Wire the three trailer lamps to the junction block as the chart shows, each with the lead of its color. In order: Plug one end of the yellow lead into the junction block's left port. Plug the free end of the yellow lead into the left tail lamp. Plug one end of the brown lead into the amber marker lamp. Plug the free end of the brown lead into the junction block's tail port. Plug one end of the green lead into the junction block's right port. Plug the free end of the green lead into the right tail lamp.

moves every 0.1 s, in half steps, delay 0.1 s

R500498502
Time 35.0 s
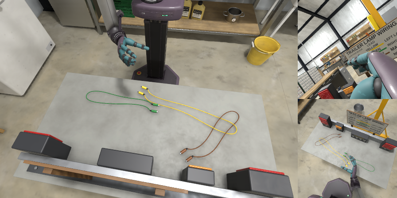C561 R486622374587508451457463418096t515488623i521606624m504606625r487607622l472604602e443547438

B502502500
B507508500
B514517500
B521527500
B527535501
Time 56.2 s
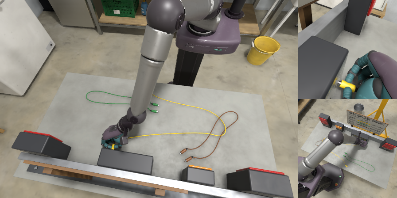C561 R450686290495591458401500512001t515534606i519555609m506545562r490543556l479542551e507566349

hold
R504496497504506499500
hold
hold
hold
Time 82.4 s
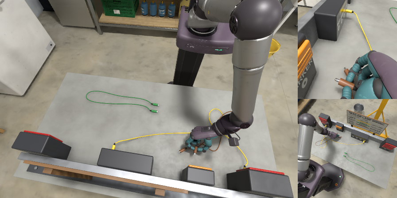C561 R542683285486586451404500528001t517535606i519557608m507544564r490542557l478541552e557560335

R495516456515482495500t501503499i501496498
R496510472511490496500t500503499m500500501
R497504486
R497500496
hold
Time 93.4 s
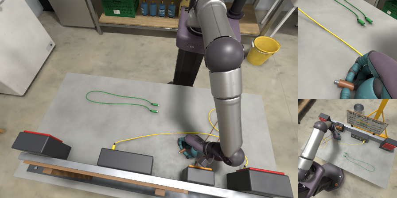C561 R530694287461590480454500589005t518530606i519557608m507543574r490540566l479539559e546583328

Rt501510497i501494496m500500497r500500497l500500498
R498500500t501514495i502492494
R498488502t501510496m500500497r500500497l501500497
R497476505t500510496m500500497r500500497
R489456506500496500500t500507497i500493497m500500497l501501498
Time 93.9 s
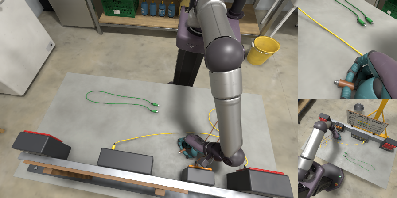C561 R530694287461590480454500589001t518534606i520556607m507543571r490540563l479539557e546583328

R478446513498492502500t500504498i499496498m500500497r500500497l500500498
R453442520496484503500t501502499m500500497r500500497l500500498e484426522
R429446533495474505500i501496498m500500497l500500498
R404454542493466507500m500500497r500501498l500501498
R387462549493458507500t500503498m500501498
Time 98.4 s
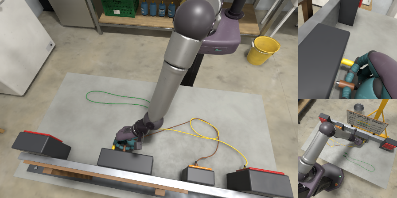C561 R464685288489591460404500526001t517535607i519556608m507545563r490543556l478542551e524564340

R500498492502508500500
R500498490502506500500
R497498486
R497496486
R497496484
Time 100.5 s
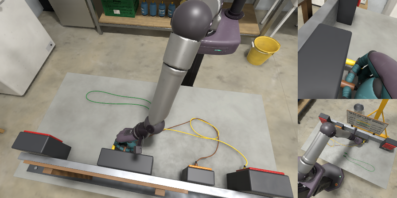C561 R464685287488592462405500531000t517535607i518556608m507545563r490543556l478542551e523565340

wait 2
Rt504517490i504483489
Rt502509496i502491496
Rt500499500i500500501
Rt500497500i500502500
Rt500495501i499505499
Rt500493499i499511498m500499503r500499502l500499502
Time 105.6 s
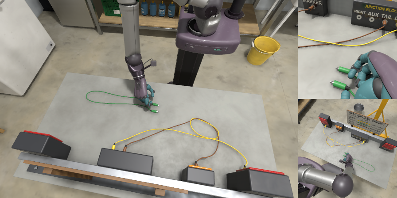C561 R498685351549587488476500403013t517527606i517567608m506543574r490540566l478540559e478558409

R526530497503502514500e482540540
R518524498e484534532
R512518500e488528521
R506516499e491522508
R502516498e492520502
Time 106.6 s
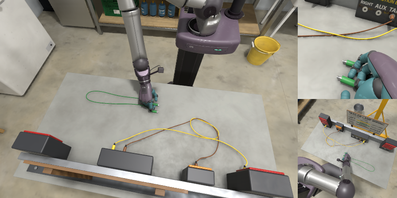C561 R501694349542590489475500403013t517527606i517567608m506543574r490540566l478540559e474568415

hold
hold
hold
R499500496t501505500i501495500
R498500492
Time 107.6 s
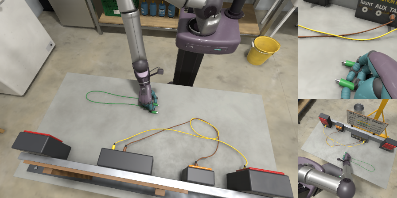C561 R501694347542590489475500403004t518532606i518559608m506543574r490540566l478540559e474569414

Rt500504500i501495500
Rt500502499i500497499
Rt500507497i501493496m500500498r500500498l501500498
Rt501511494i502489493m500500497r500500497
R500496502t501512494i502489493l501500497
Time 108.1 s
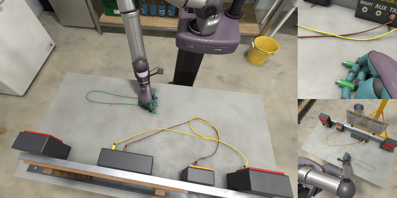C561 R501694347542590489475500403001t518534606i519557608m506543573r490540565l479540558e474569414

R500486502t501509496i502491495m500500497r500500497
R502472498t501505498i501494497m500500497r500500497l500500498
R500456492500506498500t500504499i501496498m500500497l500500498e514464509
R498448480498516498500m500500497r500500497l500500498
R495450464497530496500m500500497l500501498
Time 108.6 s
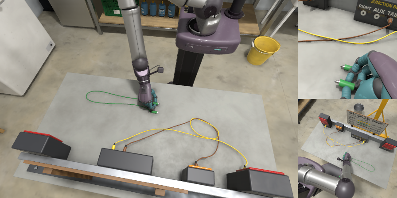C561 R501690347542590488473500404001t518534606i519557608m506543569r490540561l479540555e475565414

R494458450495540495500m500500497r500501498l500501498
R493468434494550491500e515472432
R489478416492562491500t501504498m500501498r500501499l500501499
R485486405490572492500r499501499
R482492400491580494500t501505497i501494497l500501499
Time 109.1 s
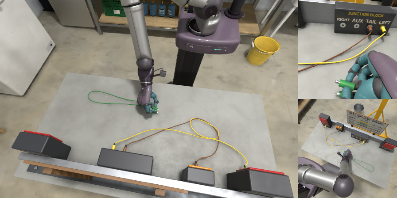C561 R499682334541587471445499417001t517534606i519557608m506544565r490541558l478541553e477560409

R482496400493582493500t501506497m500501499r500501499
R484498401495582495500t501507496i501493496r500501498l500500499
R486500399499582496500t501508497i501492496m500501499
R488504400502582498500t501508496i501491495r500501499
R491508404506580499500
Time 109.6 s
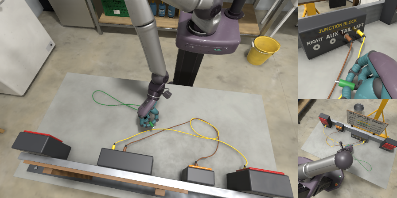C561 R494682312522584450409499459001t518534606i519557608m506545563r490542556l478542551e486559380

R492512412512576500500
R494514422514566499500e583514396
R497514435516556501500e569518419
R498512451515542501500
R499510465512532500500
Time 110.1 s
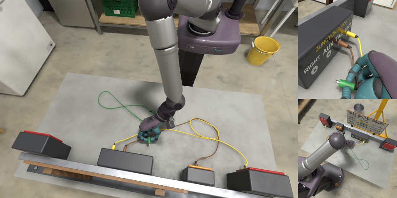C561 R491684296498588452400501505001t518534606i518556608m506545563r490543556l478542551e502561356

R500506480508520500500t501507497i501493496
R500504490t501504498i501495497m500500499
Rt501503499i501496498m501500500
hold
Rm500499501r500500501
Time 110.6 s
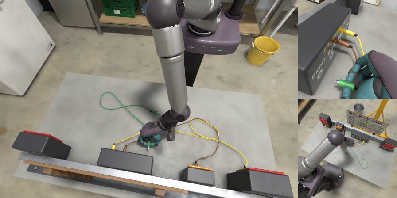C561 R491686292493590457401500517002t518534606i519557608m507545563r490543556l478542551e506564351

Rl501500501
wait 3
R499498504
hold
hold
R500498502
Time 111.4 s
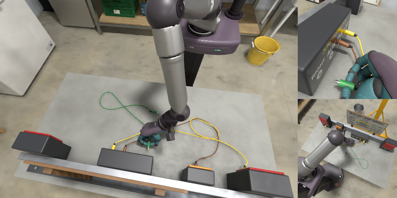C561 R491686292493590456401500517002t518534606i519557608m506544564r490543557l479542552e506564351

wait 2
R498498490502506500500
R498498480504512499500
R498498470504516499500
R498498470504516497500
R499498474504512499500
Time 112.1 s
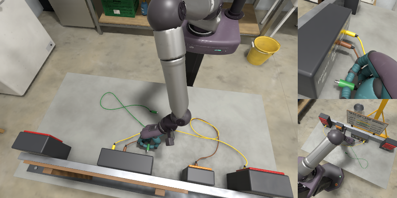C561 R490686289490591459403500522002t518534606i519557608m506544564r490543557l479542552e507565349

R498498480
R499498484
R498498488
R498498490
R496498493
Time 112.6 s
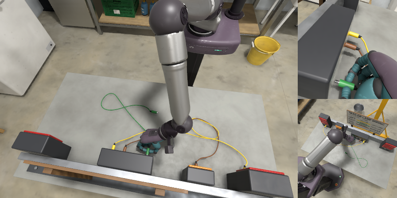C561 R490686285489591460404500527002t518534606i519557608m506544564r490543557l479542552e509567347

R496498493
hold
Rt501505498i501495498
Rt501506497i501494497r499500499l500500499
Rt501507497i501493497
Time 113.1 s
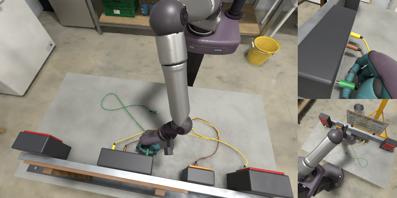C561 R489686284489591460404500527001t517534606i519557608m506544564r490543557l479542552e509567347

Ri501492496m500501499
Rt502508496
Ri501491495r500501499
R500498498t503513493i503487492
R499498496498504500500t503517490i503484489
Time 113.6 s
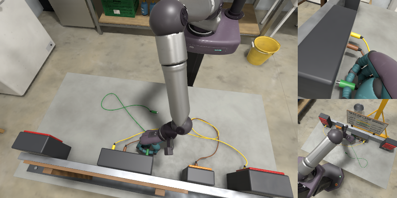C561 R489686284489591460404500527001t517534606i518556608m506545563r490543556l478542551e509567347

R499498494498506500500
R498498492t504518490i504483489
R498496488t503518490
R498496488500502500500
R495496487
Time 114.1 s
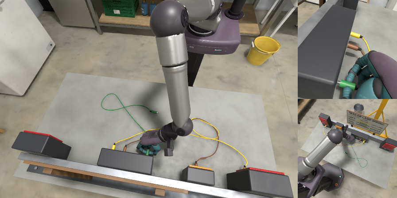C561 R489686283488591460404500529001t516535606i519556608m506545563r490543556l478542551e509568347

R495496485
R496496482
hold
R498498492
R500498500
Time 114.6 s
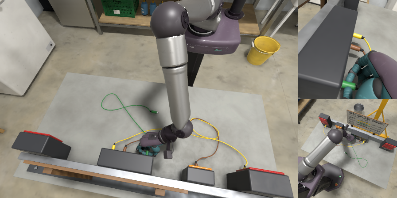C561 R489686282488591461404500530001t515535606i518556608m506545563r490543556l478542551e509569346

R501498504
R502498510
R502498512
hold
hold
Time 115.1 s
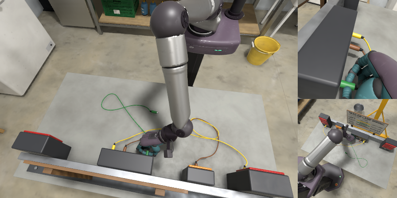C561 R489686282488591460404500529001t517535606i519556608m506545563r490543556l478542551e509568346

hold
hold
R500498502t504518489
hold
hold
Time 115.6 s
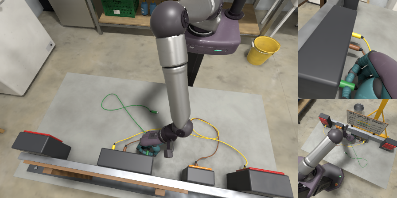C561 R489686282488591460404500529001t517535606i519556608m506545563r490543556l478542551e509568346

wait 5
Rt504518490i504485490
R500498502t502509496i502492496
Rt500499500i500499500
Rt500497500i500502500
Rt500495501i499504499
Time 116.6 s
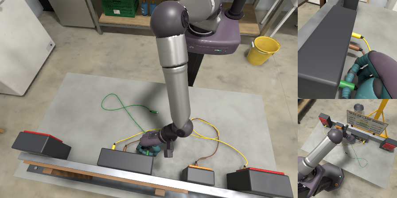C561 R489686282488591460404500529002t517533607i519556609m506545563r490543556l478542551e509568346

Rt500491500i499511499m500499503r500498502l500499501
Ri499511499m500498507r500497504l501497503
Rt500498499i499507500m500498507r500498507l501498505
Ri500501500m500499507l500499503
R502490510i500499500m500500505r500500503l500500502
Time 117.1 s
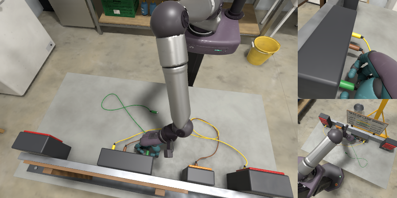C561 R489686282488591460404500529015t517526606i517568607m506543569r490540561l479539555e509568346

R504474520r500500502l500500502
R515458536496496499500m500501502r500500502
R534444548494490499500
R559444560488482500500m500500501r500500502l501500502
R581448567484474503500
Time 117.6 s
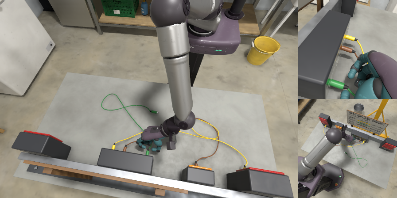C561 R493679287489590458404501527013t517527606i518567608m506544574r490541564l478539557e509562349

R595458569482468502500
R599468564480466502500l500500501e512460520
R591476555482468502500e507478513
R579482547484474501500
R560486537486480501500
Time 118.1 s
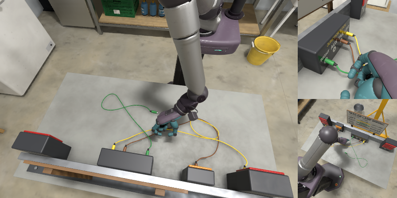C561 R511672299498584446400501505013t517527606i518567608m506543574r490541566l479539559e513551354

R544488528490484500500
R528492517
R514496509
R507498505498498500500
hold
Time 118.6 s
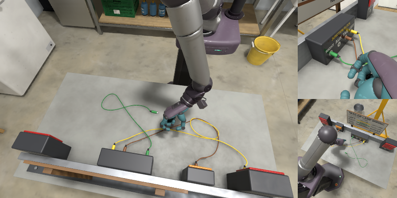C561 R519670303502581441400501497013t517527606i518567608m506543574r490541566l478539559e514550355

hold
hold
B500499500
B498493500
B496482500
B493469500
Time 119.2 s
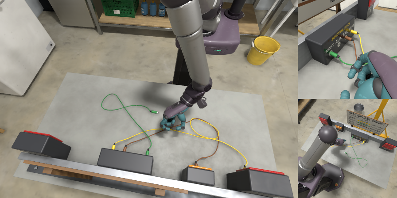C561 R518670304502581441400500496013t517527606i518567608m506543574r490541566l478539559e513550355

B491457500
B488448499
B487441499
B486437499
B486434500
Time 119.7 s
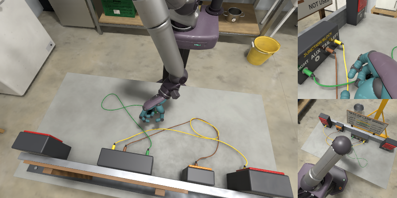C561 R493670315502581441400500497013t517527606i518567608m506543574r490541566l478539559e491550364

B485435500
B486438499
B487444499
B489452499
B491461500
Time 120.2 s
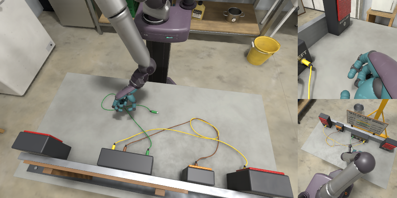C561 R463670328502581441400501497013t517527606i518567608m506543574r490541566l478539559e460550378

B494473500
B497485500
hold
hold
hold
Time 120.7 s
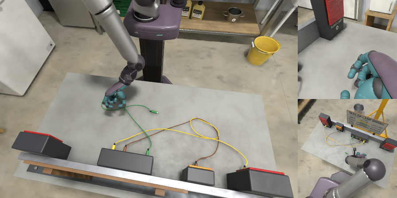C561 R454670332502581441400500497013t517527606i518567608m506543574r490541566l478539559e449550383

hold
hold
hold
hold
hold
R511500504500490500500
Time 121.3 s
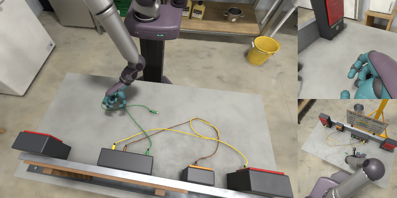C561 R454670332502581441400500497013t517527606i518567608m506543574r490541566l478539559e449550383

R526502505500478500500
R544504507500460500500
R559508508500446500500
R572512512500434500500
R578514513500426502500
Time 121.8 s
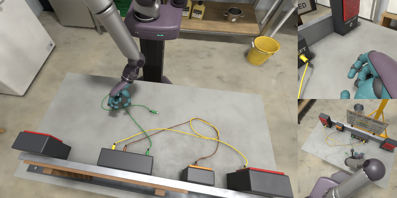C561 R461671333515581443403500475013t517527606i518567608m506543574r490541566l478539559e448550384

R582518514500420502500
R581522516500418502500
R579526516502418502500
R575530519502420502500
R569532518503422504500
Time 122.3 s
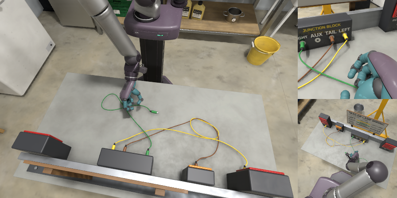C561 R479675336541582460431500428013t517527606i518567608m506543574r490541566l479539559e444553385

R561534518503428504500
R551532518503436504500
R540528514500448502500
R531520512500462502500
R522514508500474502500
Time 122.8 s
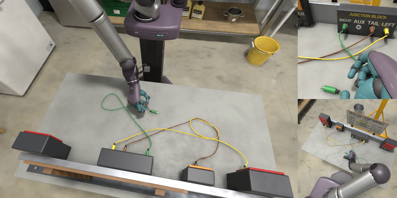C561 R490682340552584483470500405013t517527606i518567608m506543574r490541566l479539559e439559385

R513508505500484502500
hold
hold
hold
hold
R505504497500502502500
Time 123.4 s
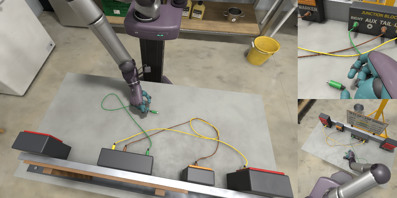C561 R493683341553584488479500402013t517527606i518567608m506543574r490541566l479539559e437561385

R514510491502502508500
R525520485505504513500
R533526481506506517500
R531530481503506516500
R526530487502504512500
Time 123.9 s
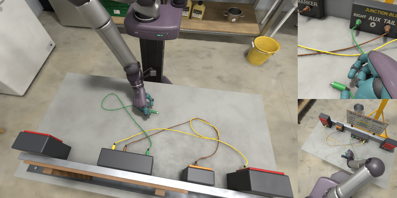C561 R496687338547588489476501403013t517527606i518567608m506543574r490541566l479539559e445561379

R515526493
R510522498
R504518499
R500518500
R500516500
